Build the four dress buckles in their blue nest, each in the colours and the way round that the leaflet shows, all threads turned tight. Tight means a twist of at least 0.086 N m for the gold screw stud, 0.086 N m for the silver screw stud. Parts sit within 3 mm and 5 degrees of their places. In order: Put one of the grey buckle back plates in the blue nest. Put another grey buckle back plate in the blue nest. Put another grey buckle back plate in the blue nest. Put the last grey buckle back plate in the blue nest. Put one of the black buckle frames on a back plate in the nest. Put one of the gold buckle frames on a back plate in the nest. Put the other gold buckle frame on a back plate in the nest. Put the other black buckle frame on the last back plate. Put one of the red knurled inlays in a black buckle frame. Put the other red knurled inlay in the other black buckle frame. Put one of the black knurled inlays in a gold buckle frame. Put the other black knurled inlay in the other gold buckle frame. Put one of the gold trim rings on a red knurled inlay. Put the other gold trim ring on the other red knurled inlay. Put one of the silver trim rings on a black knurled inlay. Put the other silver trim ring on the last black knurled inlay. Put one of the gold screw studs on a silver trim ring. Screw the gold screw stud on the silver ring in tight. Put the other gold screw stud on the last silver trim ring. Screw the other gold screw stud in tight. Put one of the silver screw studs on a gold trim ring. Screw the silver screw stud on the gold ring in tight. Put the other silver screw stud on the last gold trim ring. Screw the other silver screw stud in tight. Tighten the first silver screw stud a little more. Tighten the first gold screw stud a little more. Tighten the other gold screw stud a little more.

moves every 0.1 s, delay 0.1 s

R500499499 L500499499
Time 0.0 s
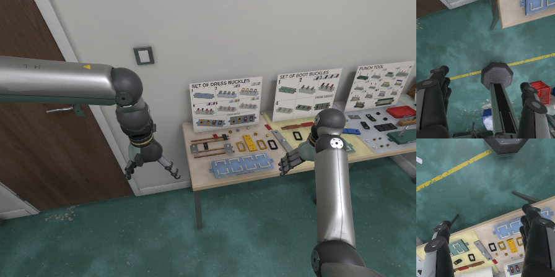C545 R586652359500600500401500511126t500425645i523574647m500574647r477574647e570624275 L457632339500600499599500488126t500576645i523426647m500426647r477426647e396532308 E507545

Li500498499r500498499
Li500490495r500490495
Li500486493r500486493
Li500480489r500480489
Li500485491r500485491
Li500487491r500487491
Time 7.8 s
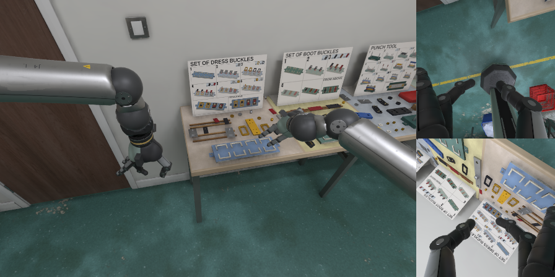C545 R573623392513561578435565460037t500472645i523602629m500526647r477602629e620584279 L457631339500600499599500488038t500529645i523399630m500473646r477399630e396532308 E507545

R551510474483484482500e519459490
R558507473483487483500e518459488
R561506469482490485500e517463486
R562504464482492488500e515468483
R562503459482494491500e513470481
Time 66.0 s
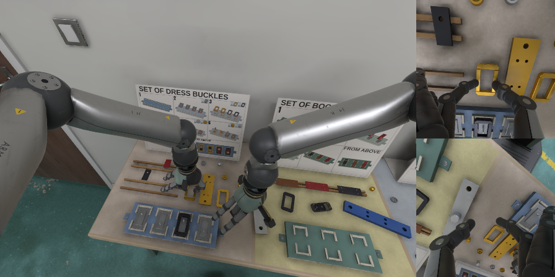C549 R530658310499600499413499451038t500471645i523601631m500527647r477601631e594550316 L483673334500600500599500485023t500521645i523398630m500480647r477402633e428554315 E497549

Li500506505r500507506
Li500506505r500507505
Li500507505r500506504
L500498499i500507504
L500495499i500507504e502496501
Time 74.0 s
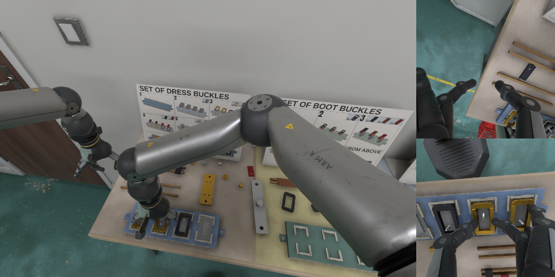C549 R461668306500600500401500515023t500477644i523584642m500519646r477585642e527565315 L408658348500600499599500516032t500526645i523398629m500476646r477398629e380548290 E497549

R504485499t500493501i500515489m500509501r500512492 L513499503500501500500t500496500m500504500
R510476500t500496501r500508493 L527499508500503500500t500496500m500504500
R530478505500502500500t500498500m500502500 L543500514501505500500m500504499r500501501
R551485508500503500500r500504497e546487514 L555500518501507500500t500499500m500501500r500499500
R562492510500503500500e556489513 L561500520500508501500t500499500m500502500
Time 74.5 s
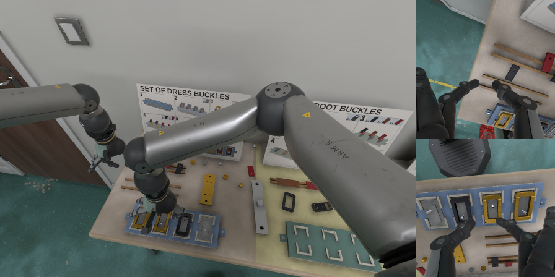C549 R467661307500600500401500516037t500472645i523602629m500527647r477599632e535561319 L419658352500600500599500512022t500521645i523398629m500481646r477398629e387549296 E497549

R565498510500503500500e561493509 L562500521500508501500t500495499i500501501m500507498r500503502
R566500510500504500500r500501499e564498504 L560501519500508500500t500499500i500500499m500500501r500501501
R563499509500504500500e562495499 L554501517500507499500t500496499i500501501m500505499r500500499
R563500509500503499500e562495494 L540506512501505500500t500502500i500499499m500497501r500496496
R563500509500503499500e562495489 L524509507501503500500t500502501i500497497r500498498
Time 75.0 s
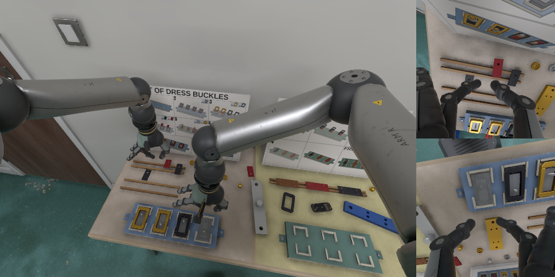C549 R503659314499600500403499523038t500472645i523602629m500527647r477602629e566557322 L452660363500600499600500496015t500518644i523400632m500485646r477400631e410552310 E497549

R564500510500504499500e562493485 L511507503t500502501i500498498
R565500510500504500500e561492478 Li500497498
R564499510500503500500 Li500497497
R563498510500503499500 Li500498498
R564501509499504499500 L500500498
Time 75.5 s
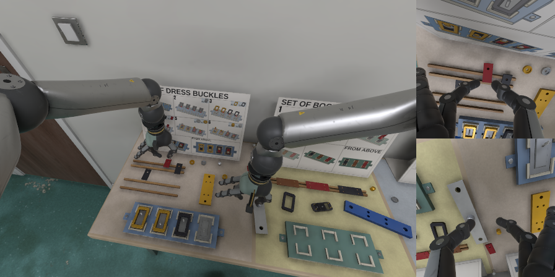C549 R535658319499600501404499528038t500471645i523602629m500527647r477602629e600553312 L456662365500600500600500495020t500520645i523398630m500482646r477398629e417554312 E497549

R564500511500504500500
R563501511500503500500e540495464
R558502509500503499500
R541508506
R524513503500501499500
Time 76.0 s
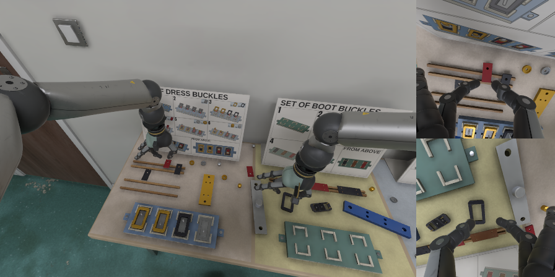C549 R570661326499600500406499535038t500471645i523602629m500527647r477602629e624552293 L456663365500600500600500495020t500520645i523397629m500482646r477398629e416554312 E497549

R509509502501501499500
hold
R499499498
hold
hold
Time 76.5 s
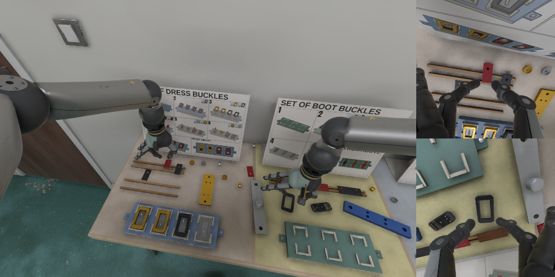C549 R575664326499600500406499535038t500471645i523602629m500527647r477602629e627554290 L456663365500600500600500495020t500520645i523397629m500482646r477398629e417554312 E497549

hold
R498499500
R497499500 L498499499
hold
hold
hold
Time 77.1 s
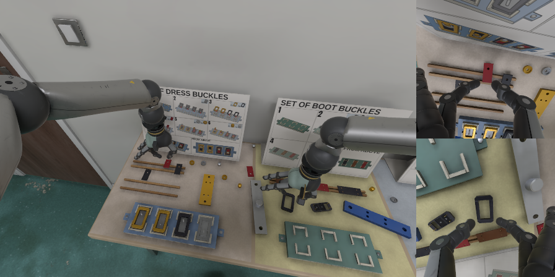C549 R574664327500600500406499535038t500471645i523602629m500527647r477602629e627554290 L456663365500600500600500495020t500520645i523397629m500482646r477398629e417554312 E497549

L500494499500493500500
L500489499500484500500
L500490498500473500500
L500496498500463500500
L500499498500458499500
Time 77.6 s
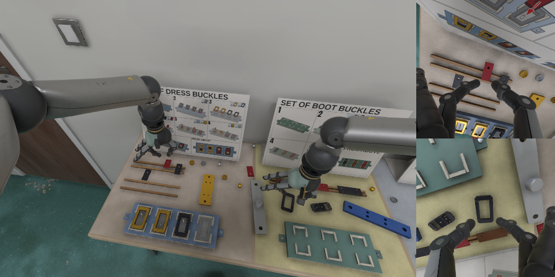C549 R574664327500600500406499535038t500471645i523602629m500527647r477602629e627554290 L456660365500600500598500517020t500520645i523397629m500482646r477398629e415554312 E497549

L500500499500458499500
L499500499500456500500
L500500498500456500500e503505501
L500499499500457500500
L501498499500457500500e504500500
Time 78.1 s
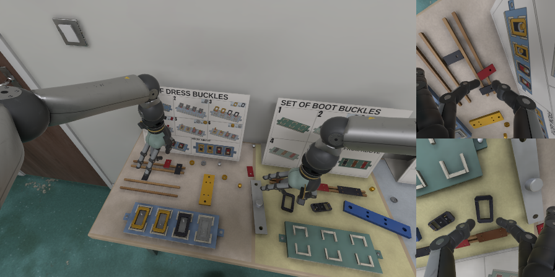C549 R574664327500600500406499535038t500471645i523602629m500527647r477602629e627554290 L456660365500600500562500579020t500520645i523397629m500482646r477398629e414559311 E497549

L500499499500457500500e504499500
L500499499501457500500
L500500499500456500500e502501501
Re497498504 L500499498500457499500
L501498499500457499500e503499500
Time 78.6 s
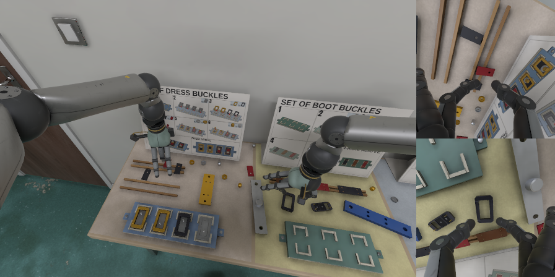C549 R574662327500600501406499535038t500471645i523602629m500527647r477602629e627553290 L457658365500600500478500597020t500520645i523397629m500482646r477398629e415557311 E497549

R499497500500500500500 L500498499500457499500
L500502498500456500500e504501500
L500500499500457500500
L501499499500458500500e504500500
L500501498500461500500
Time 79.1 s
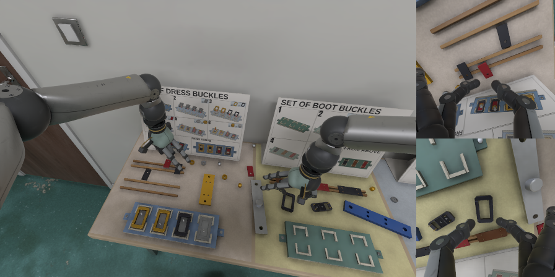C549 R574664327500600500407500535038t500471645i523602629m500527647r477602629e627552291 L458659365500600500414500551020t500520645i523397629m500482646r477398629e415559311 E497549

R499499499 L500506499501471500500
L499512498500482500500e505509500
L498509499500491500500
hold
hold
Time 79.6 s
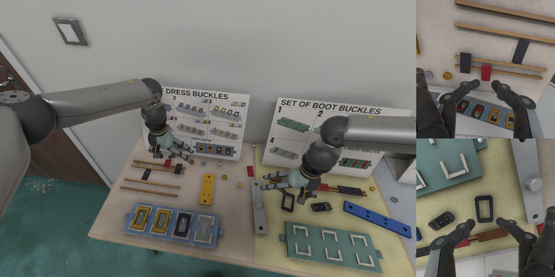C549 R574664327500600500407500536038t500471645i523602629m500527647r477602629e626553291 L458663365500600500400500507020t500520645i523397629m500482646r477398629e416562311 E497549

hold
R499510499 L500511501494502500500
R500521500 L501522503487502501500
R500520500 L502521502487502502500e565515508
R501511500 L501512499491501502500e554512503
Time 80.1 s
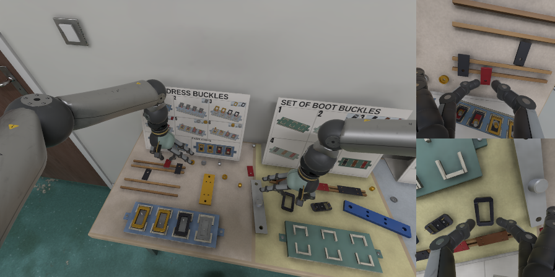C549 R574668327500600500407500536038t500471645i523602629m500527647r477602629e626555293 L458668366499600490400500508020t500520645i523397629m500482646r477398629e427565314 E497549

R499506498 L496511494491499502500e557519496
R498505498 L497506495493499501500e559526491
L503497501e541519492
Le516509496
R499499499
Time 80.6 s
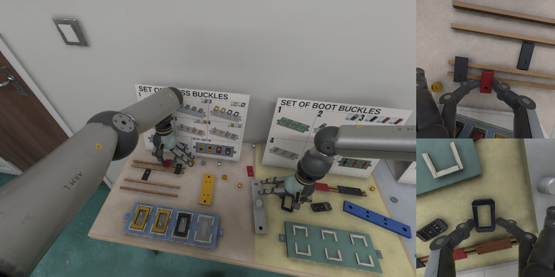C549 R574673327500600500407500535038t500471645i523602629m500527647r477602629e624557293 L458672366497597477400499509019t500519645i523397629m500482646r477398629e453574312 E497549

hold
hold
hold
Rt500504500m500497500 Lt500496500m500503500
Rt500505500m500495500 Lt500495500m500504500
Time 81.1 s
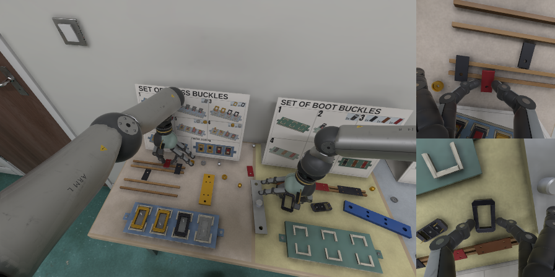C549 R574673327500600500406500535038t500471645i523602629m500527647r477602629e624557293 L458672366497597477400499508020t500520645i523397629m500482646r477398629e454574312 E497549

Rt500505500m500495500 Lt500495500m500504500
Rt500501500m500499500 Lt500495500m500504500
Rt500504499i500499501m500495499r500499501 Lt500495500m500504500
Rt500507498i500494505m500490497r500495504 Lt500495500m500504500
Rt500508498m500489497r500494505 Lt500495500m500499500
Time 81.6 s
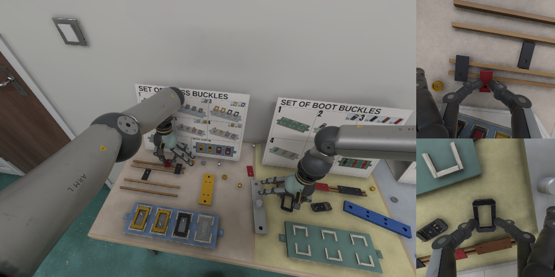C549 R574673327500600500407500535029t500475645i523602630m500523646r477602630e624557293 L458672366497597477400499508008t500513645i523397629m500487647r477398629e454574312 E497549

Rt500508498i500494505m500489497r500494505 Lt500495500m500499500
Ri500494505m500489497r500494505 Lt500497499i500501501m500505499
Rt500507498i500493505m500488496r500494505 Lt500495497i500504504m500512496r500504503
Rt500508497i500493505m500487495r500493505 Lt500491495i500506505m500518492r500506505
Ri500494504m500486495r500495503 Li500506505m500518492r500506505
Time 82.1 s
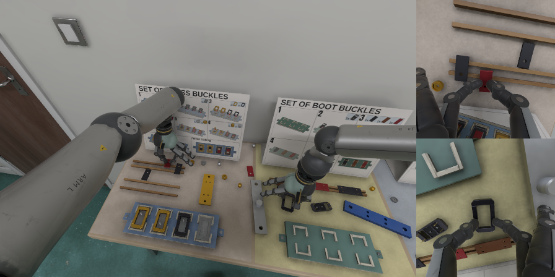C549 R574673327500600500407500535023t500479644i523592638m500520646r477593637e624557293 L458672366497597477400499509006t500511645i523399631m500487647r477400631e454574312 E497549

Ri500493504 Li500506505r500506505
Rr500496502 Li500506505r500506505
R500499499i500495503r500494503 Li500507505r500507505
R500497499i500495502r500494504 L499496497r500507504e496496501
R499489499i500496502r500494503 L499490496r500506504e490488504
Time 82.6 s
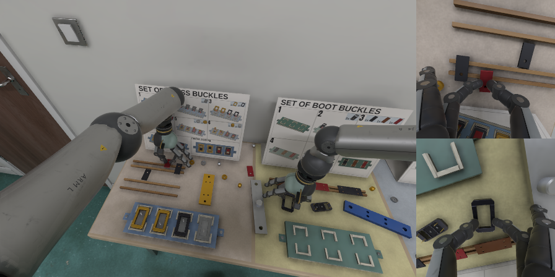C549 R574672327500600500407500535023t500479644i523584643m500520646r477585642e624557293 L458672366497597477400499509006t500511645i523409639m500487647r477409639e454574312 E497549

R498477499500499500500 L498482496500500499500i500504502r500506504e484481507
R491472497i500497501r500499500 L497477492500498500500i500505503r500507504e472472508
R479473492500498500500r500498501 L495474484500495501500i500505503r500503502e457468506
R469476490500498500500 L493472479500493501500i500505503e454470503
R465485489500497500500 L491481475502490501500r500501500e451477497
